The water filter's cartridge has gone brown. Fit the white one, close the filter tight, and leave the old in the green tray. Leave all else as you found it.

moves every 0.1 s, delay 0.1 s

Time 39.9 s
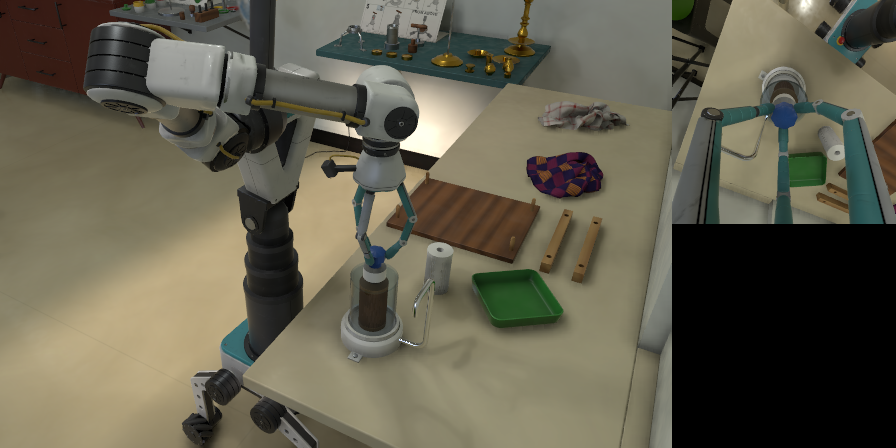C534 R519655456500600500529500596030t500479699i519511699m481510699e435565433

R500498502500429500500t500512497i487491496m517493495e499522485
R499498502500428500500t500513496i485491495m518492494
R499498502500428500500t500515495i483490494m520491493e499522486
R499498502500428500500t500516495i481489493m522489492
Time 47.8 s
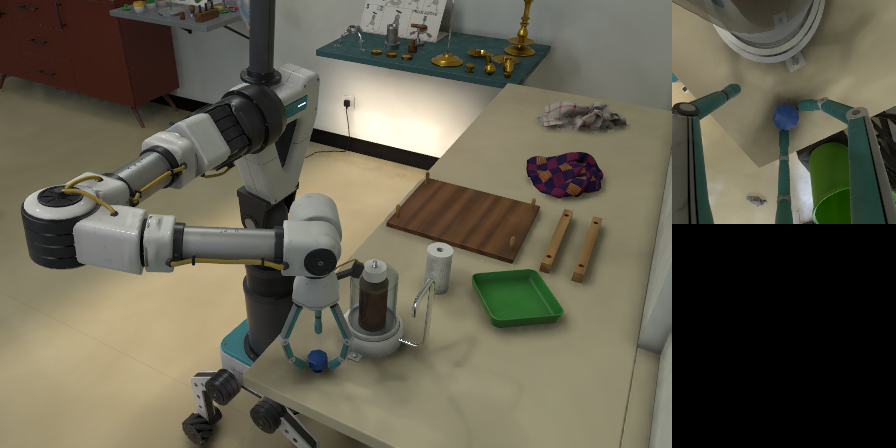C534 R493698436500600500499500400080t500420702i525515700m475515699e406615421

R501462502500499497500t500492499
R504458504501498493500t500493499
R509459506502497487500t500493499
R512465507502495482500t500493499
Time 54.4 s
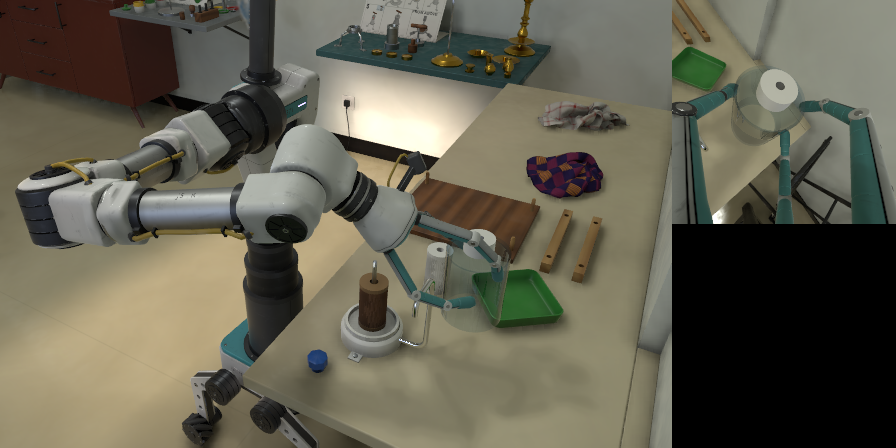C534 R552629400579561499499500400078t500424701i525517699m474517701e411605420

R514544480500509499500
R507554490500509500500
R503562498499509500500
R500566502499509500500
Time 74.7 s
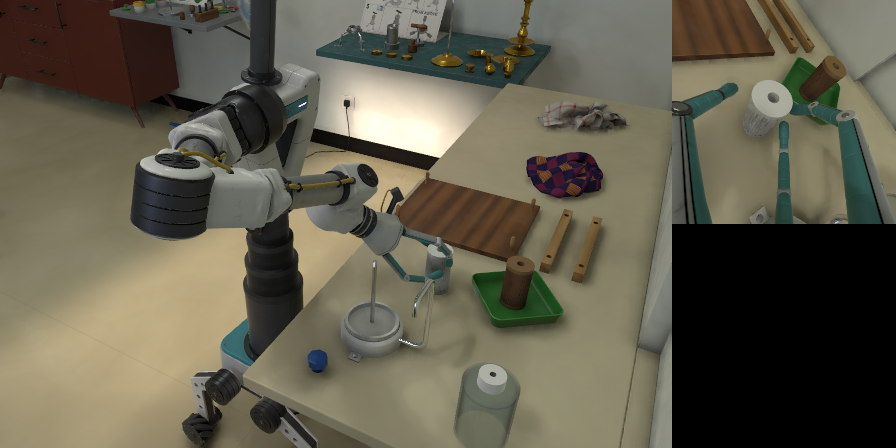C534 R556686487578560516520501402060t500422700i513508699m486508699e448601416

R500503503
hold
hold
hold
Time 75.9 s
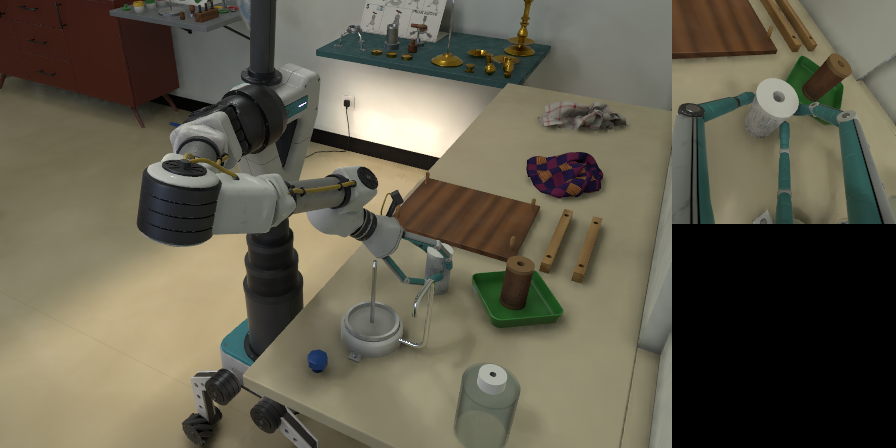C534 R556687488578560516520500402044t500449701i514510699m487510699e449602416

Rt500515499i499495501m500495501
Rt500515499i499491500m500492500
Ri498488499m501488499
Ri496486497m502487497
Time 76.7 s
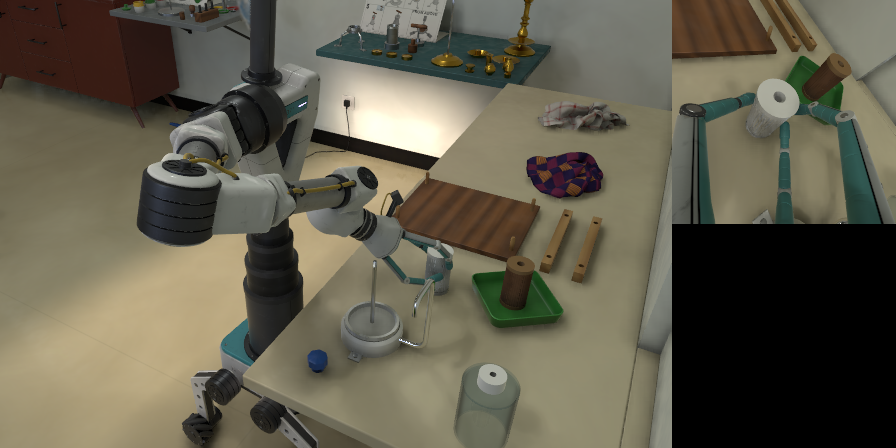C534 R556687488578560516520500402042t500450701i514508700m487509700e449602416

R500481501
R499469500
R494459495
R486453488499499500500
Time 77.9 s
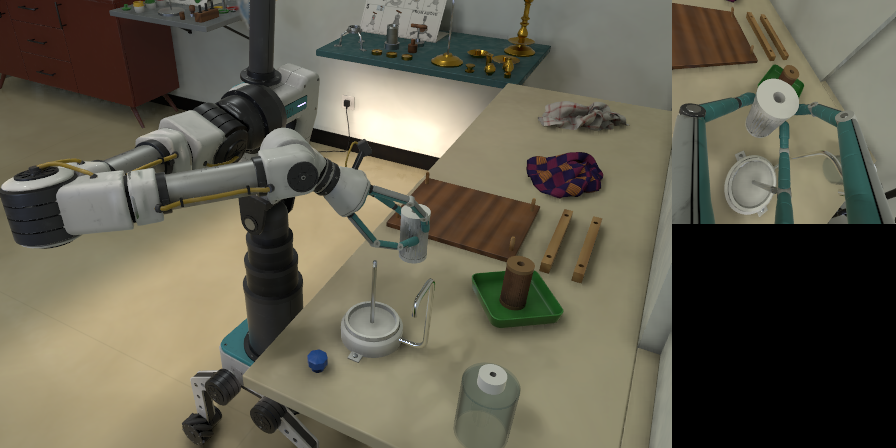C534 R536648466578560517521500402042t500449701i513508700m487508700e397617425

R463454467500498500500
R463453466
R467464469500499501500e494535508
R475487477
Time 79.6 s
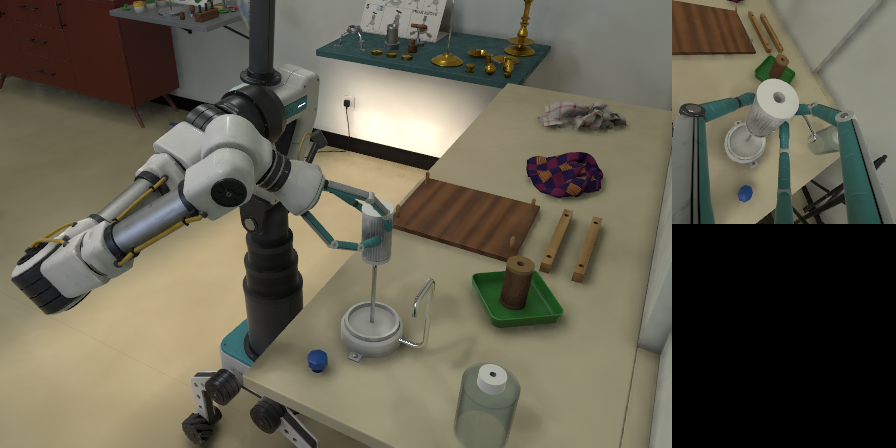C534 R519640451577561518523500403042t500449701i513508700m487508700e391646432

R500521502
R500527501
R500536501
R499541501e490535523
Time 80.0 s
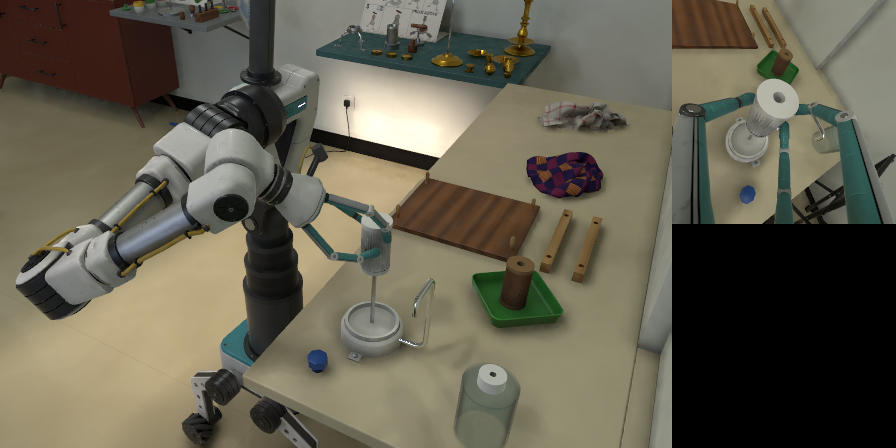C534 R519648451577562518523500403042t500449701i513508700m487508700e390653435

R500545502
R499546502
R500546502
R500545501
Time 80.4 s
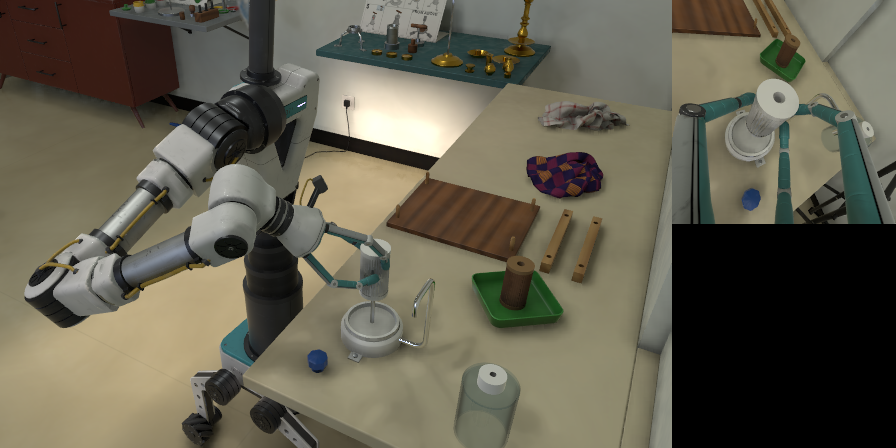C534 R519663451577561519523500403042t500449701i513508700m487508700e387664443

R500539501
R499531501
R499521502
R500512501
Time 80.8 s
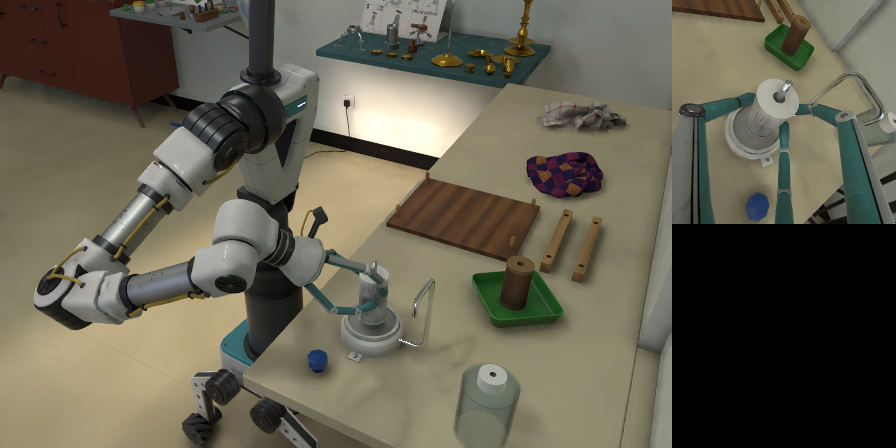C534 R519676451577561519523500403042t500449701i513508700m487508700e385670449

hold
hold
hold
Rt500485500i507504500m493504500
Ri506504499m494503499
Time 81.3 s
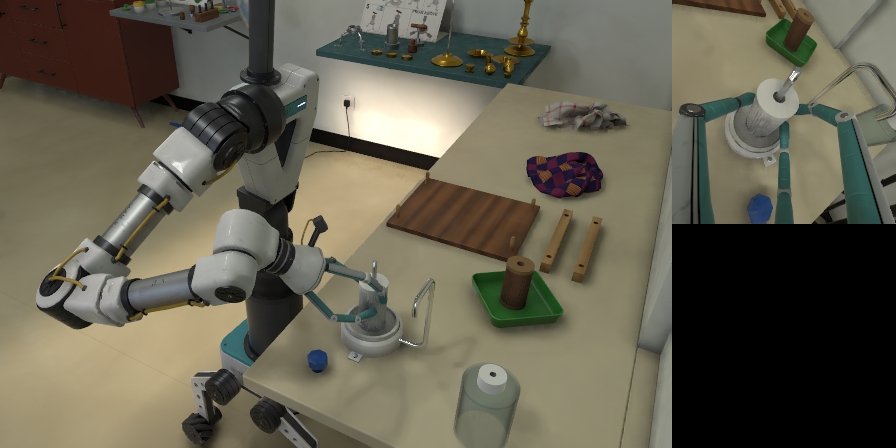C534 R519679451577561519523500403042t500449701i514508700m487508700e384672451

Rt500485500i505504499
R500499502t500486499i507505500m492505500
hold
Rt500492500m495503501
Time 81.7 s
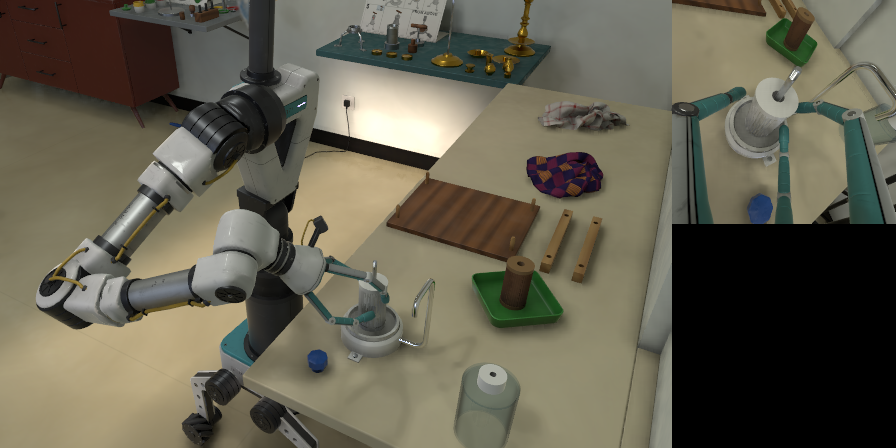C534 R519679451577562519523500403069t500428701i522513699m478513699e384672451

Rt500495500
Rt500496500
Rt500495500
Rt500495500
Rt500496500
Rt500495500
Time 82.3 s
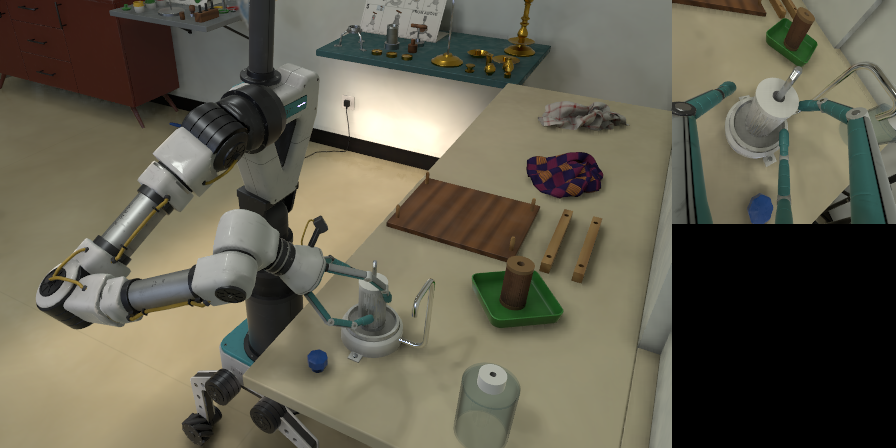C534 R519679451577562518523500403082t500416701i524515699m475515700e384672451

Rt500495500
Rt500495500
R500497501t500493499
R500494499t500492499
R499486497t500492498
R497476496
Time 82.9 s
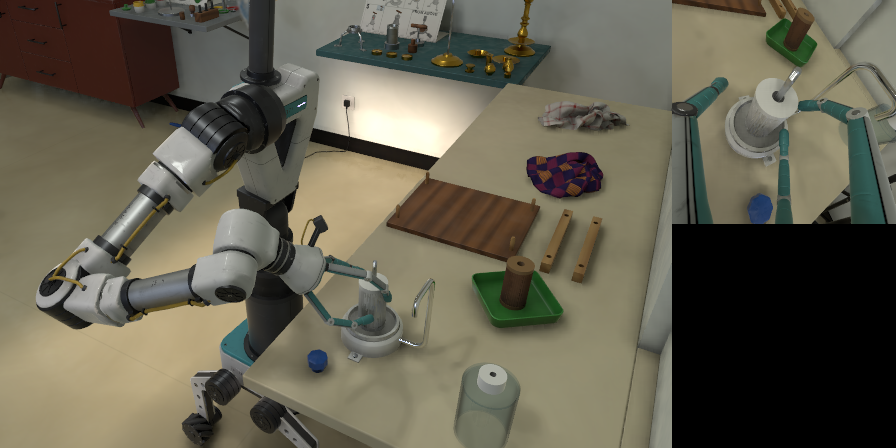C534 R519678451577562518523500403089t500405700i524515699m475515700e385671450

R495464496
R493453496
R493445498
R493440500499502500500e505470477
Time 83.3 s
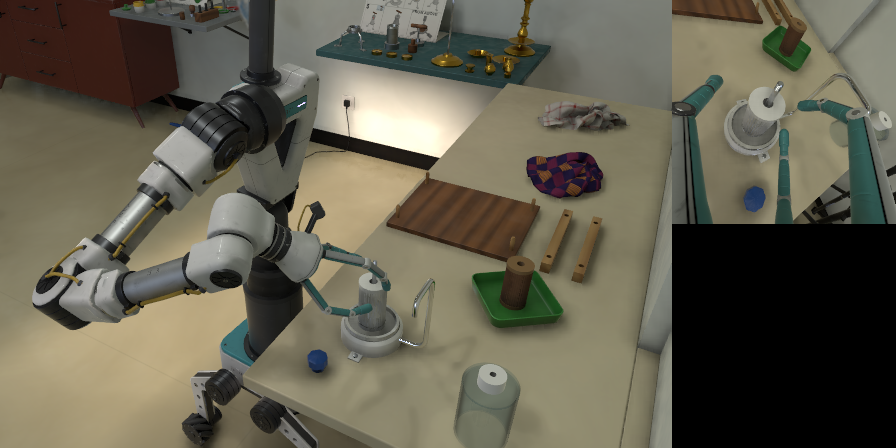C534 R517666449577562518523500403091t500402699i524515699m475515700e386665444

R498441496499504500500e506466475
R505448489500507500500e506462476
R516462476500508499500e507462478
R526477461500509499500e506462481
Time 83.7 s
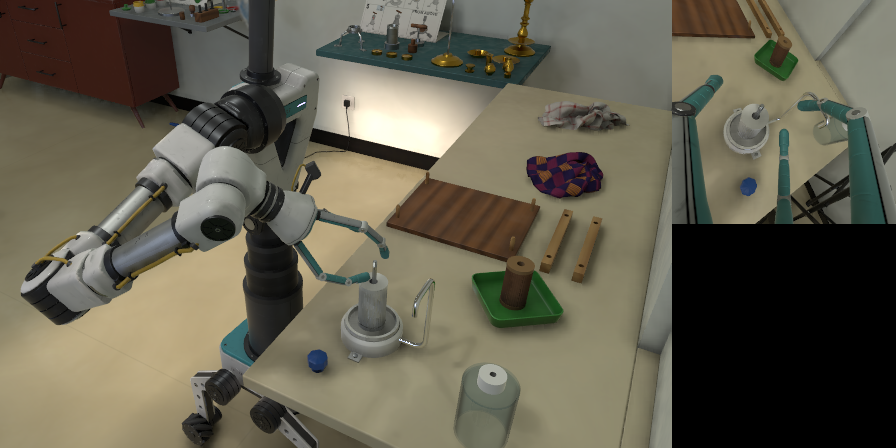C534 R517650447577562515519500402091t500402699i524515699m475515700e388655437

R532489451500509499500e507461483
R535494446500510499500
R536496444500510499500
R536496444499510499500
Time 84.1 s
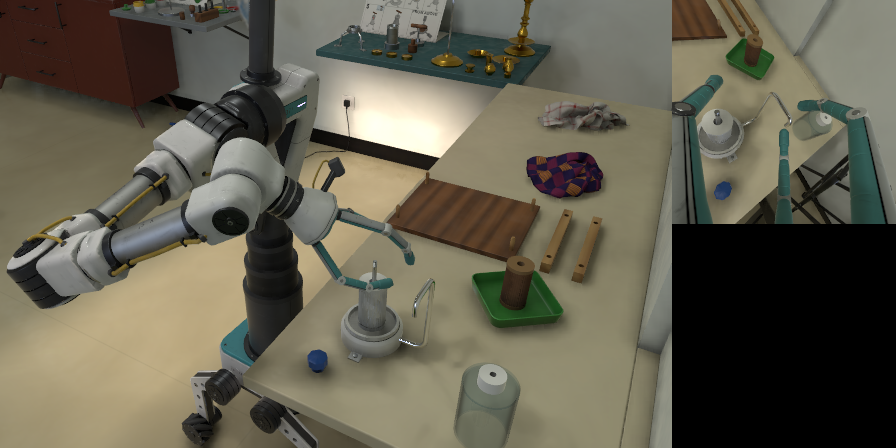C534 R528644429578562506508500400091t500402699i524515699m475515700e392635429

R536497444499510499500
R535497444499510499500
R535497445499510499500
R535498445499510499500e530448491
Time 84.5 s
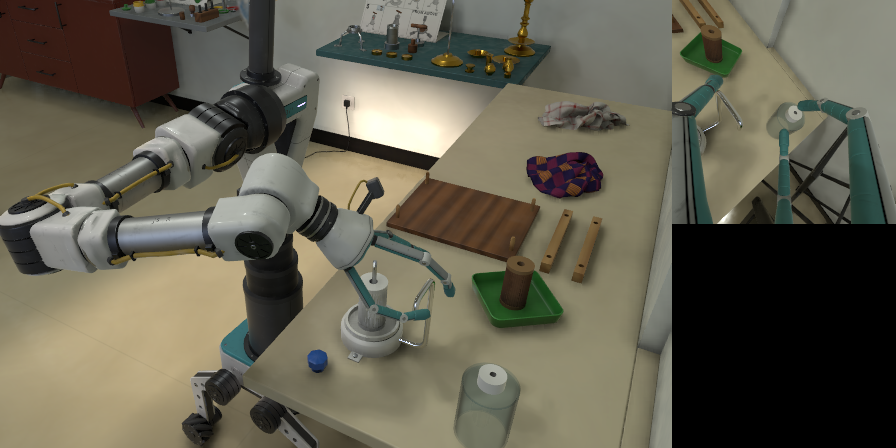C534 R540643409579561498497500400091t500402699i524515699m475515700e398613425

R532506451499510499500e530461492
R526518461499510499500
R518531474499510499500
R509543487499510499500
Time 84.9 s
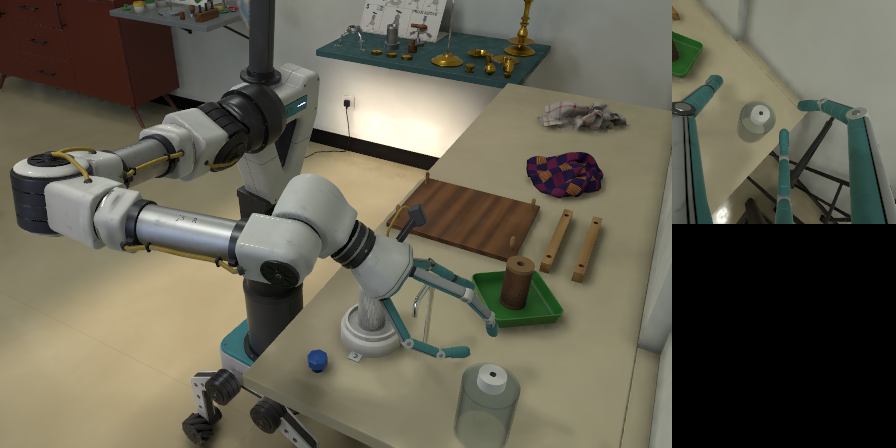C534 R551646392578561489486500401091t500402699i524515699m475515700e408601422

R504544496500508499500
R500537501500506499500
R499523503
R499511503
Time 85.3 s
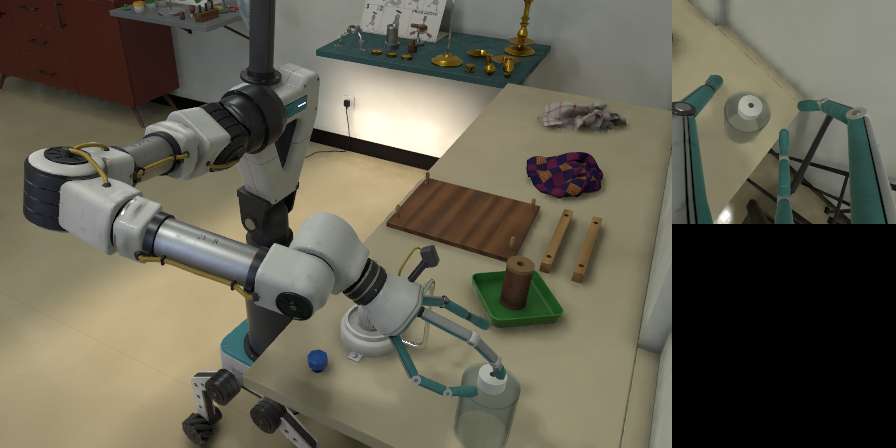C534 R553659389578561482478500403091t500402699i524515699m475515700e410600422

hold
hold
hold
hold
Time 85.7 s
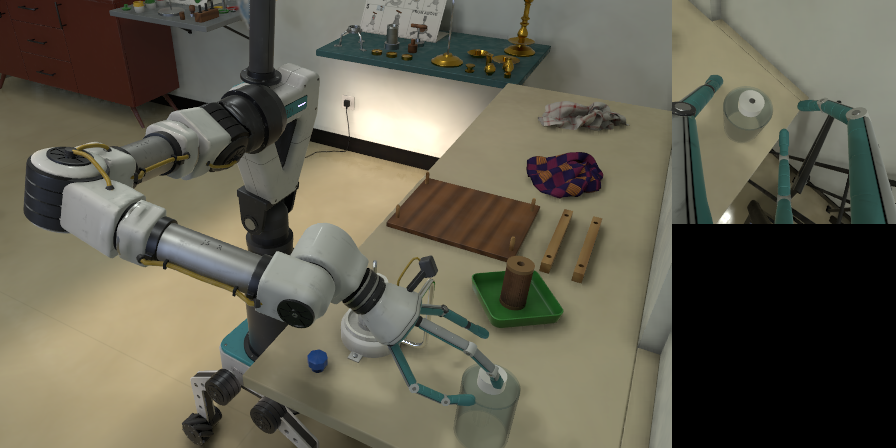C534 R552662389577560481476500403091t500402699i524515699m475515700e411600422

hold
hold
hold
R499497502
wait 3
R500499503
hold
R502504505
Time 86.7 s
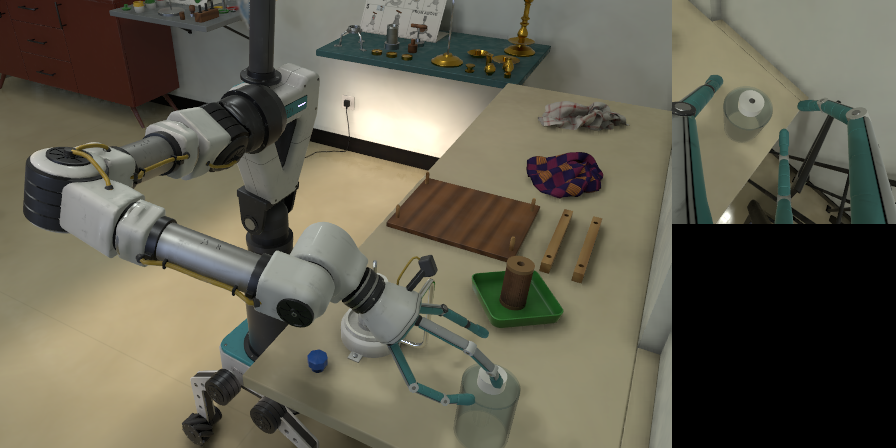C534 R552662389577560481476500403091t500402699i524515699m475515700e410600422

R505513510
R508525511
R509534508
R508539504
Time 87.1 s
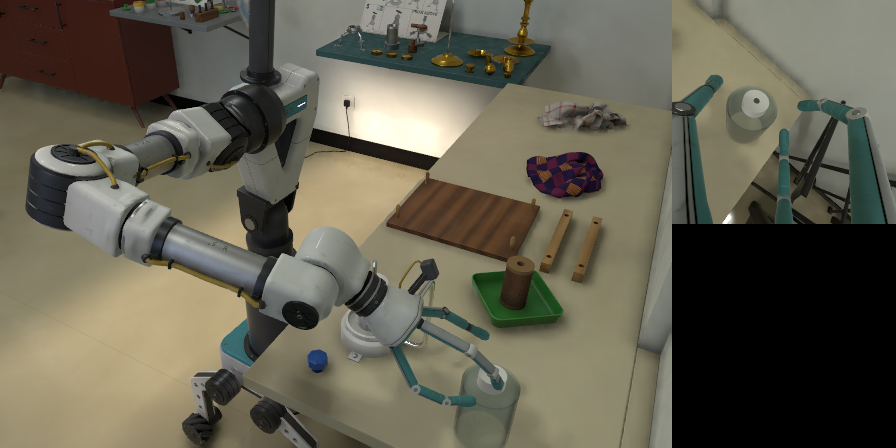C534 R554667392577560481477500403091t500402699i524515699m475515700e414598421

R507538503
R506533504
R505524506
R504516506
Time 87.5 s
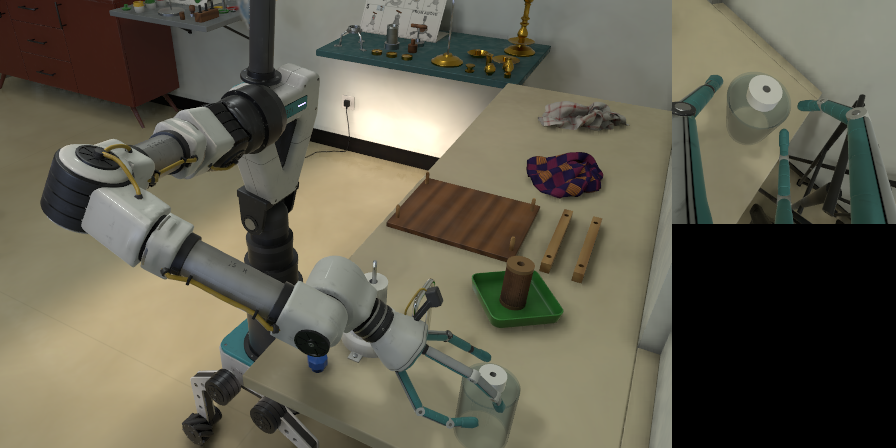C534 R557680392577561481477500403091t500402699i524515699m475515700e421599419

R503509506
hold
R500502504
hold
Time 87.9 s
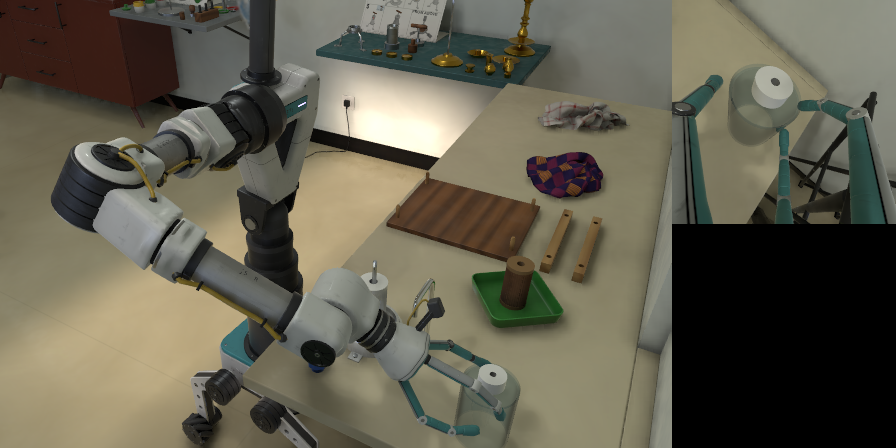C534 R558684393577560481477500403091t500402699i524515699m475515700e423598419

hold
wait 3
R500498504
hold
hold
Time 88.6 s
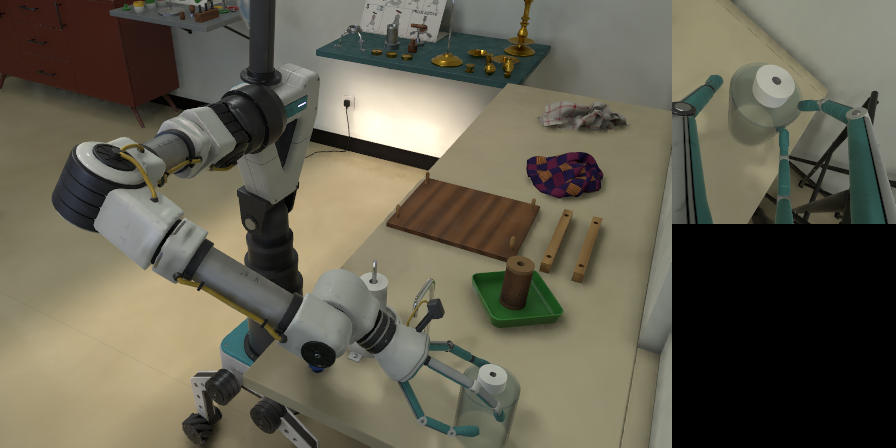C534 R558684393577560481476500403091t500402699i524515699m475515700e423597419

hold
Rt500504500
Rt500511503
Rt500513503
Rt500514503
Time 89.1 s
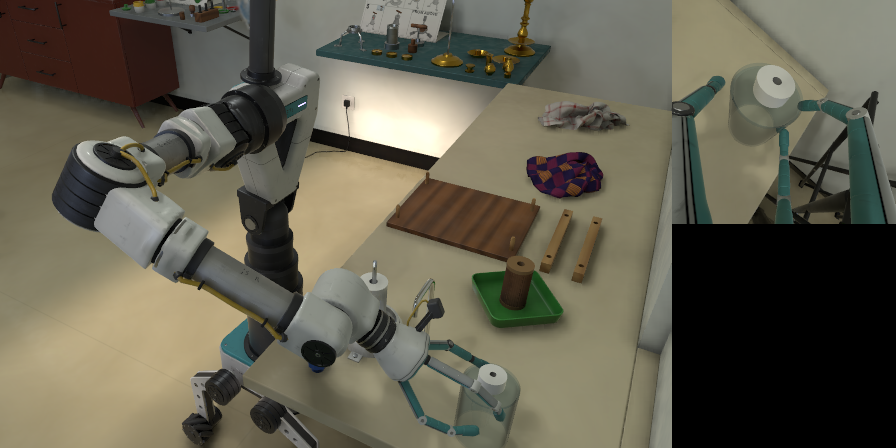C534 R558684393577560481476500403086t500409700i525515700m475515700e423597419

Rt500510501
Rt500509501
Rt500510501
Rt500512501i501498500m500498500
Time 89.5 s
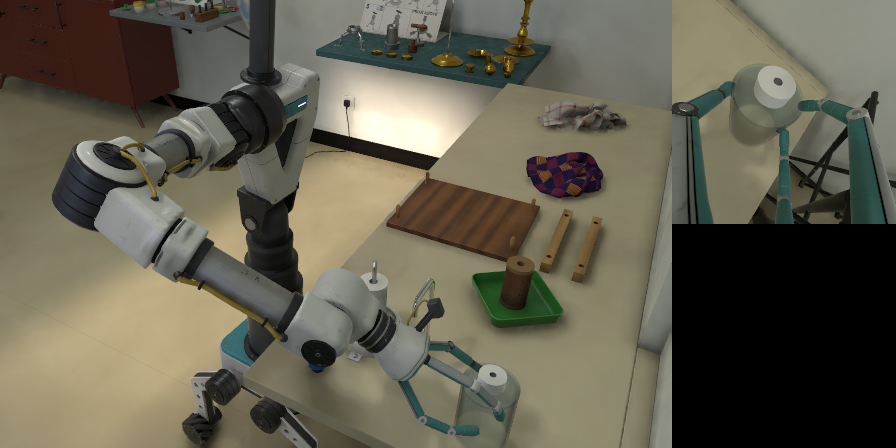C534 R558684393577560481477500403080t500420702i525516700m475516700e423597419

Rt500513501i501496499m500497499
Rt500515501i501493499m501494498
Rt500517502i501490499m501491498
Rt500518502i500488499m501489498
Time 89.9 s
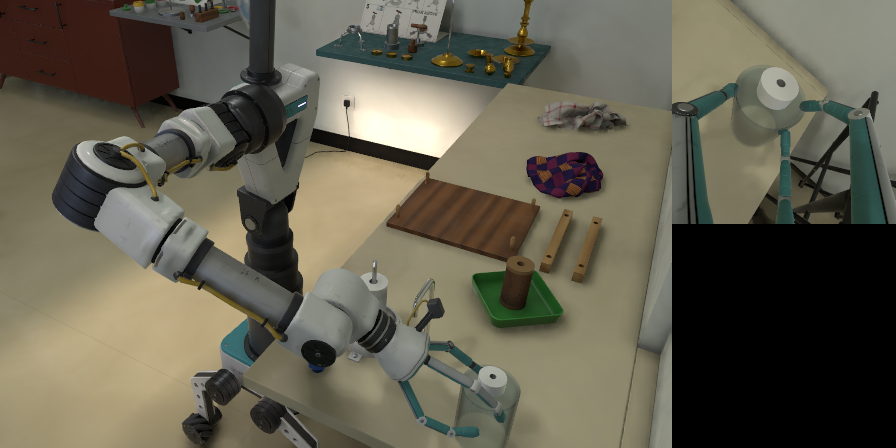C534 R558684393577560481477500403079t500424702i526517700m475517699e424597419

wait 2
R500492504
R500485504
R501471504
R500459503
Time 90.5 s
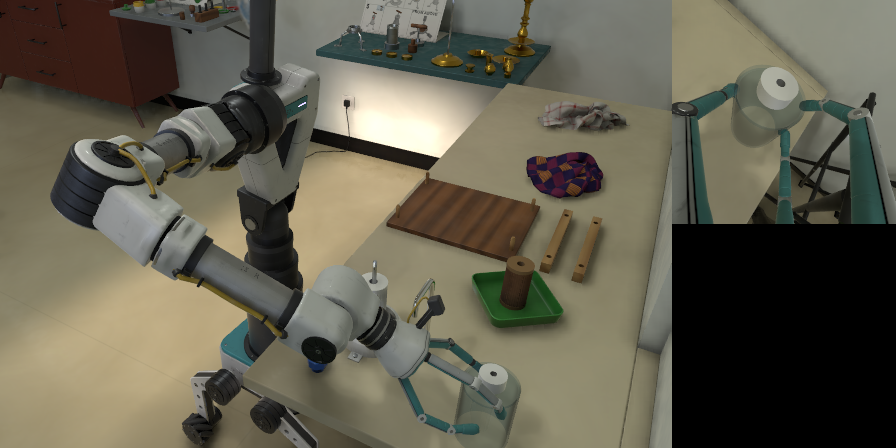C534 R558680393577560481476500403079t500424702i526517700m475517699e422596419

R500446503500498500500
R499437502500496500500
R499432502500493500500
R499429501500492500500
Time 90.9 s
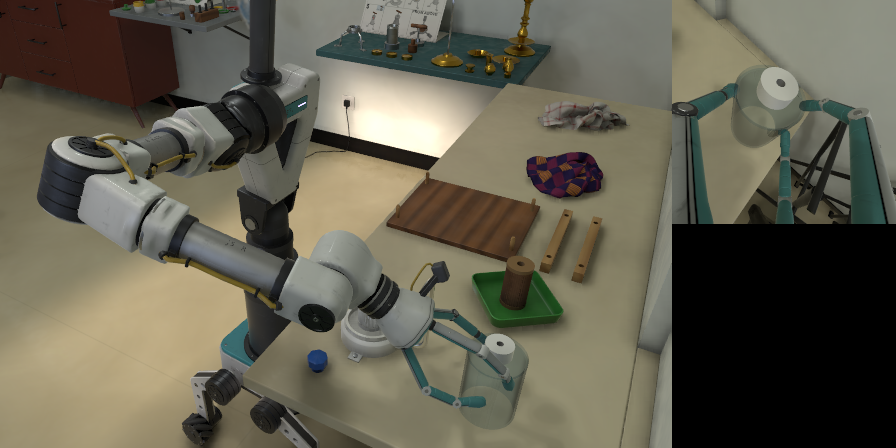C534 R558662393578561484480500402079t500424702i526517700m475517699e416597421

R499429502500491500500
R498431504500491499500
R493438511500491499500
R488448519500491499500
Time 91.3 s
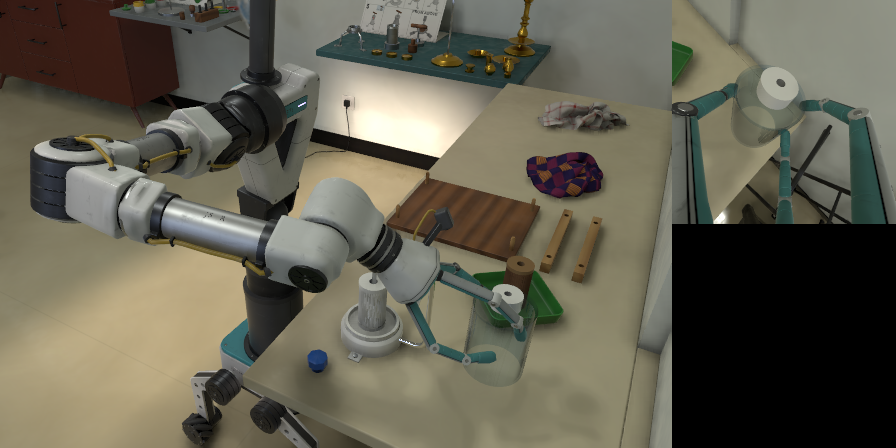C534 R557639394579560492490500400079t500424702i526517700m475517699e413596422

R480460530500491500500
R473472540500491500500
R467483549500491500500
R463490555500491500500
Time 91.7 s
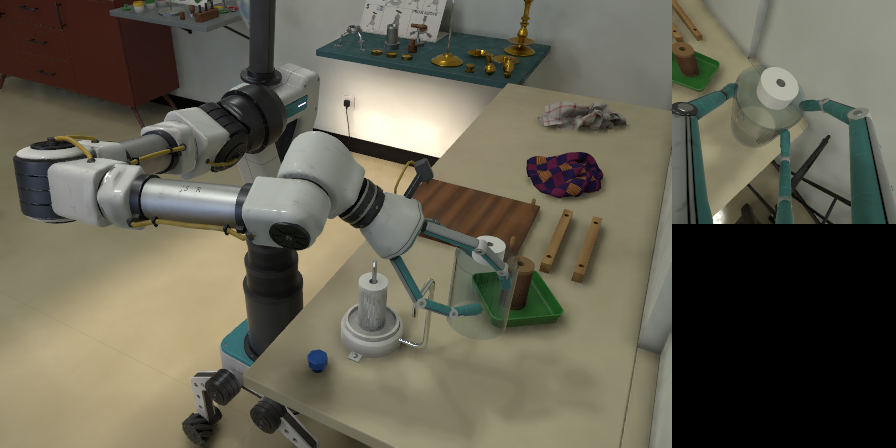C534 R549628406580560500501500400079t500424702i526517700m475517699e405600424

R462494558500491500500
R461495559501491500500
R461495559501491500500
R461495559501491501500
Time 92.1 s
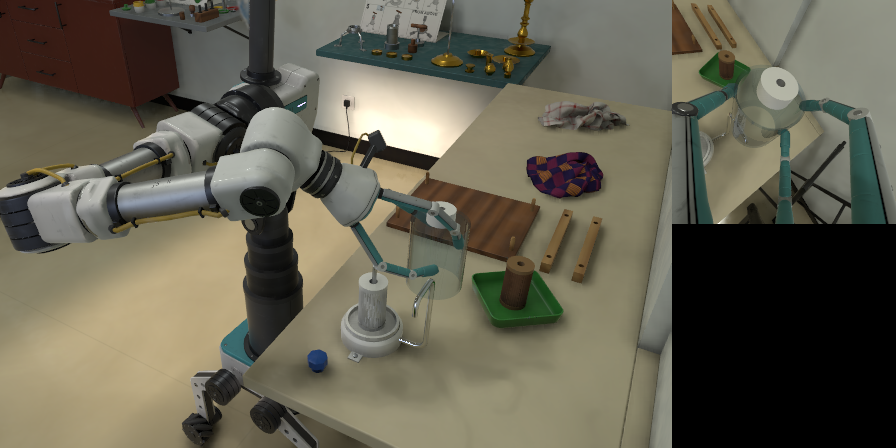C534 R536627426580560508511500401079t500424702i526517700m475517699e396616426

R461496559500491501500e488548507
R463498557500491501500e492546507
R469511546500491501500e492546509
R478522533501492501500
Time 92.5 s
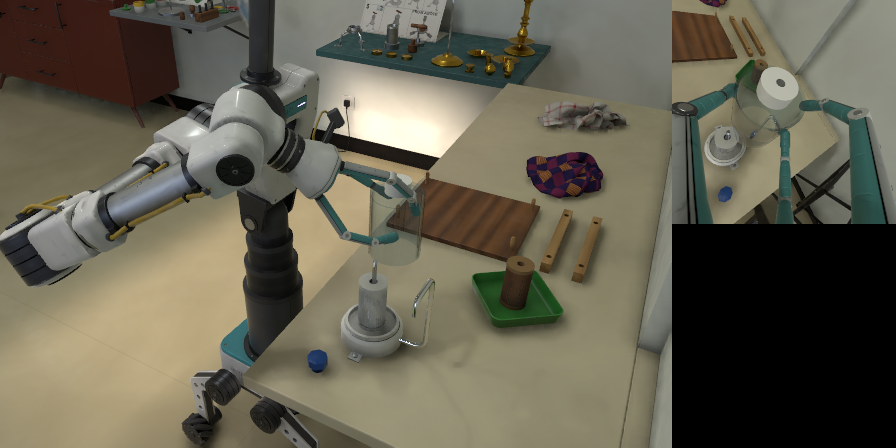C534 R523627444579560516520499402079t500424702i526517700m475517699e393631428

R489526518501494501500
R495522509
R498513504
hold
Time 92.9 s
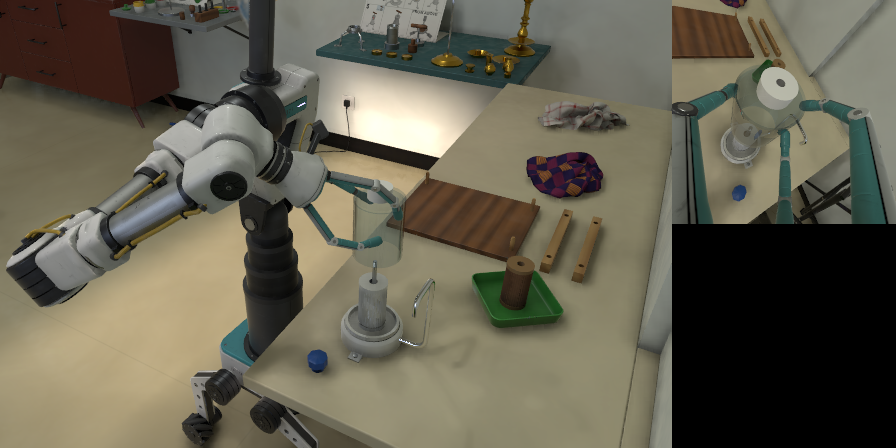C534 R520634449577560520525500403079t500424702i526517700m475517699e392640430

hold
hold
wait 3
R501498500
hold
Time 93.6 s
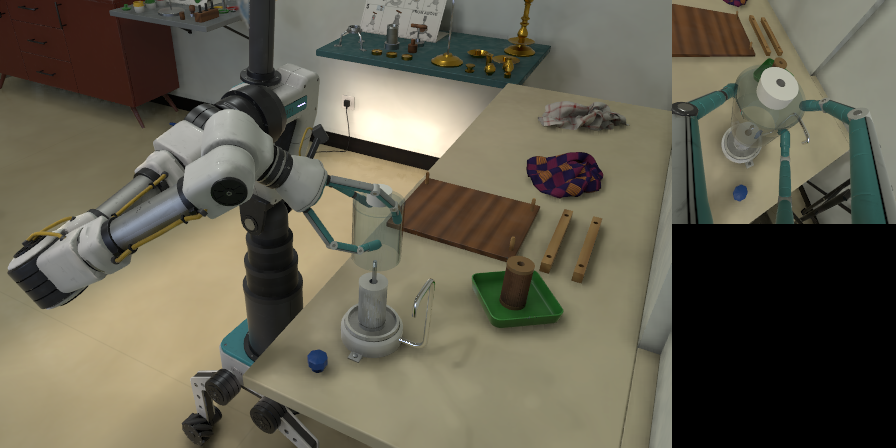C534 R520635449577560520525500403079t500424702i526517700m475517699e391641430

hold
hold
hold
R499505503
R498513503
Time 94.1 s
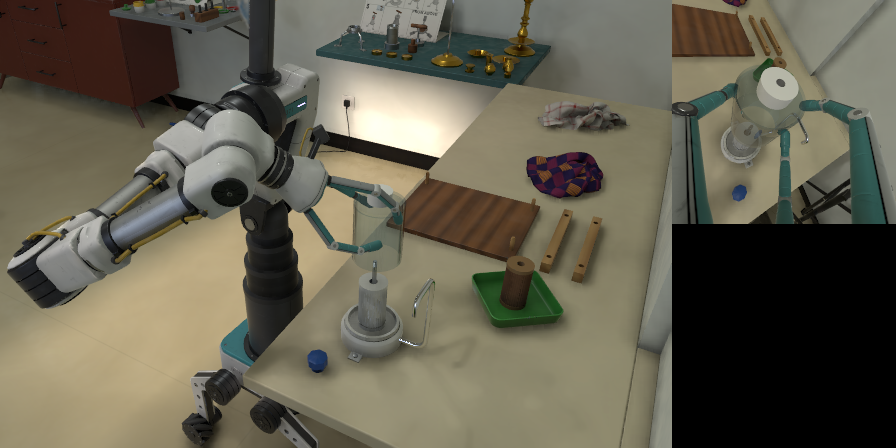C534 R520636449577560520525500403079t500424702i526517700m475517699e391641430

R497527504
R497538505
R498546504
R499550503e491544525
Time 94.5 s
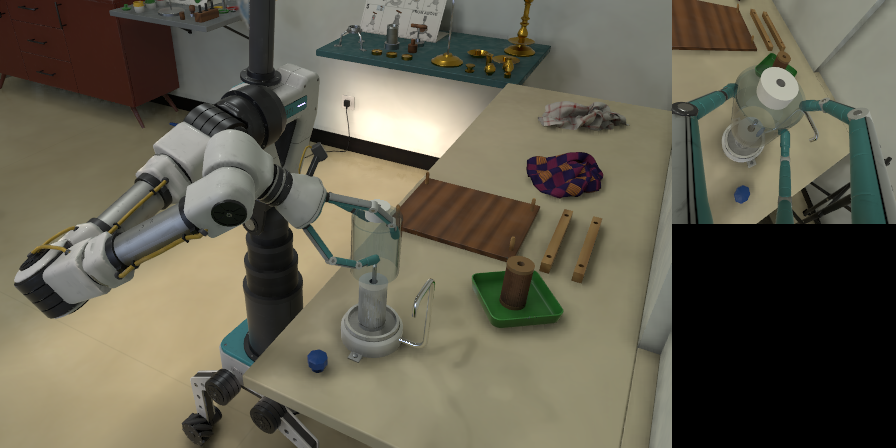C534 R520647449577560520525500403079t500424702i526517700m475517699e390652435

R500550502e489540527
R500548502e489535527
R499540502e491528524
R500531502e493523519
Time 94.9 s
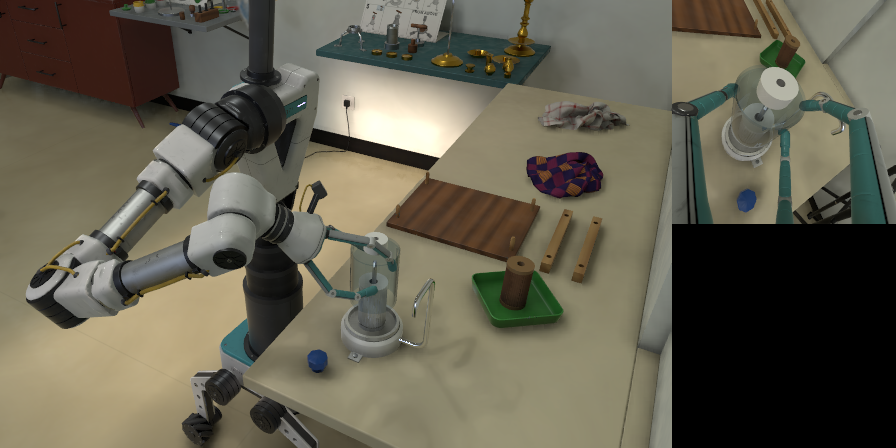C534 R520664450577560520526500403079t500424702i526517700m475517699e387664443

R500524502e494517515
R500520501e495514513
R500517501e495512512
R499515501e496511512
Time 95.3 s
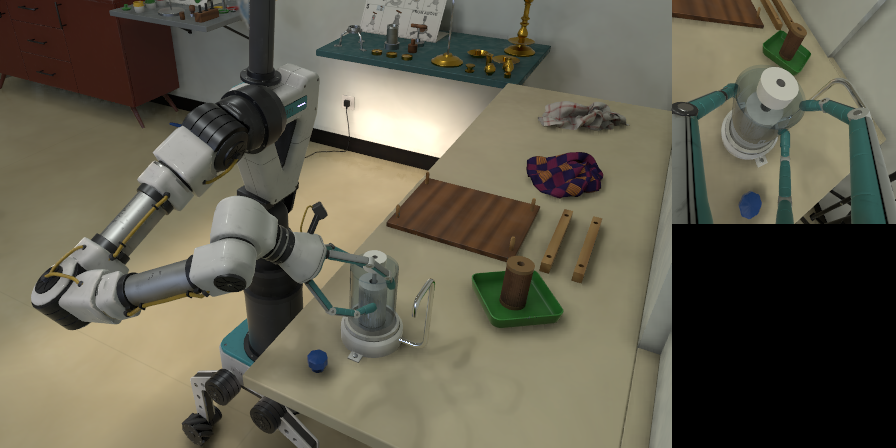C534 R520672450577560520526500403079t500424702i526517700m475517699e386668447

R500511502e496508509
R500507502
R500504501
R500501501
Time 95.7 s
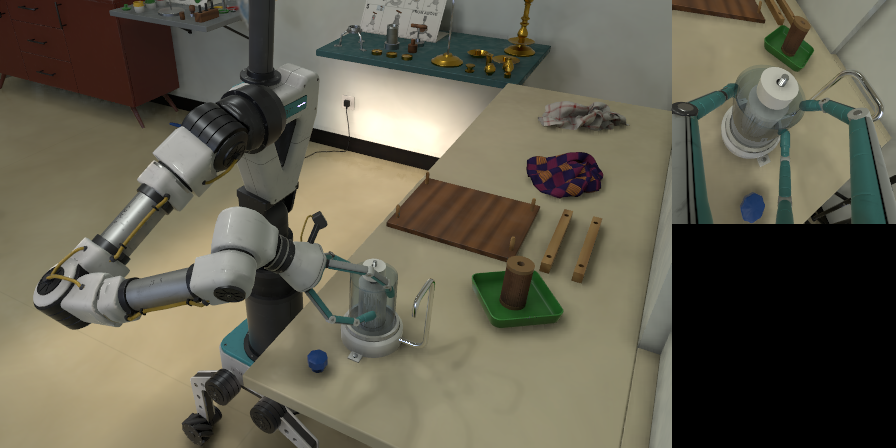C534 R520675450577560520525500403079t500424702i526517700m475517699e385670449

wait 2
Rt500500502i498496499m500496501
Rt500505504i498494500m500493502
Rt500505503i497492499m500491502
Rt500504503i497490499m500491501
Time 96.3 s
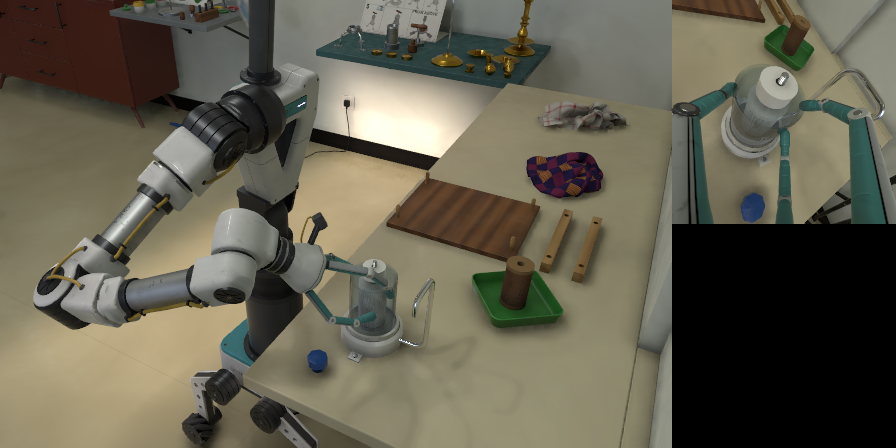C534 R520675449577560521525501403079t500422704i526516700m475516700e385670449

Rt500500502i496489498m500490499
Rt500497501i496489498m500490497
hold
hold
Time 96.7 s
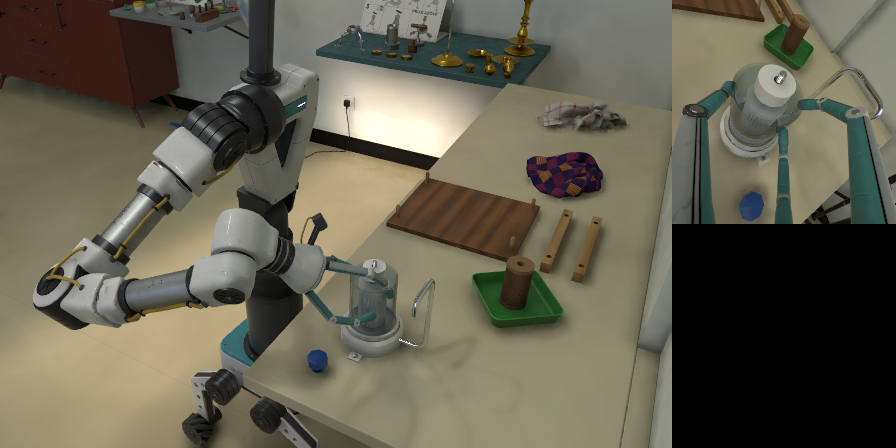C534 R520675449577560520525500403080t500417705i526513700m475512700e385670448

Rt500487495i499503499m499504499
Ri498505499m499507500
Rt500488495i498506499m499508500
Rt500500501
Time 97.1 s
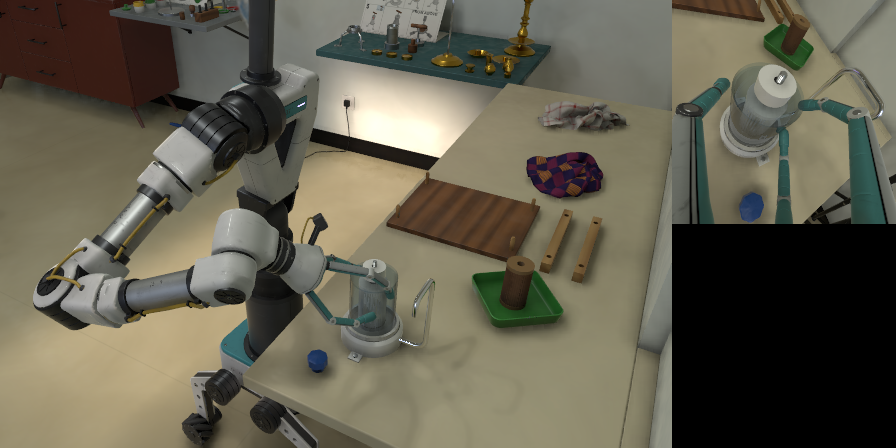C534 R520676449577560520525500403089t500407701i525516699m475516699e385670449

Rt500504502i498498500m500498500
Rt500505502i500496500m501495500
R500497500i501496501
R499494499t500501500i502494501m501497500
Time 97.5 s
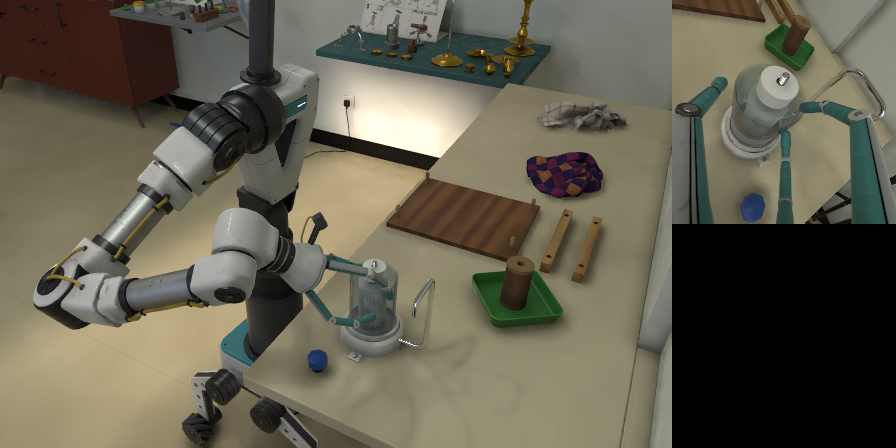C534 R520676449577560520525500403088t500408702i524517699m474517699e385670449

R498486498i502493501m501496500
R497476496i502492500m501496500
R495463496m500499500
R493453496i499496498
